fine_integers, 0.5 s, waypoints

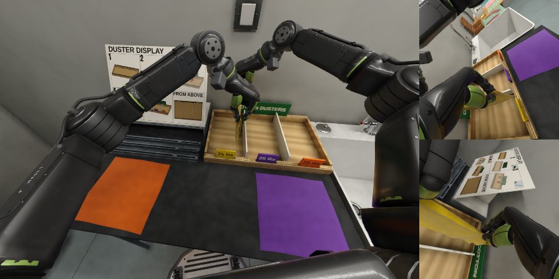R 631 -212 215, 19 -5 -98, 48 88 4, 0, tips 16 37 125, 25 48 125, 4 47 125, -10 43 56, -22 42 51. L 452 -165 215, 2 -2 -100, 10 99 -2, 0, tips 15 -36 125, 24 -49 125, 8 -49 127, -10 -43 56, -22 -42 51. Base. Head -8 47. Camera 103 -13 508, 67 -9 -73, -14 -99 0
63069,-21190,21533,7333,28544,-94,0,1610,3690,12528,2527,4834,12512,412,4678,12519,-1042,4265,5600,-2177,4187,5093,45162,-16519,21458,1585,31130,-264,0,1509,-3624,12511,2361,-4875,12520,835,-4934,12663,-1003,-4324,5574,-2192,-4186,5084,0,0,0,-1403,8186

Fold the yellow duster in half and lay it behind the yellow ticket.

66034,-24404,18241,7120,28546,-20,0,1739,5865,11707,2083,3855,12053,491,3841,12027,-1066,4298,5579,-2104,4100,5171,48132,-19776,18271,1260,31020,-328,0,1692,-5705,11799,2075,-3962,12132,564,-3921,12093,-1018,-4351,5559,-2149,-4163,5128,-31,43,3,-1401,8187
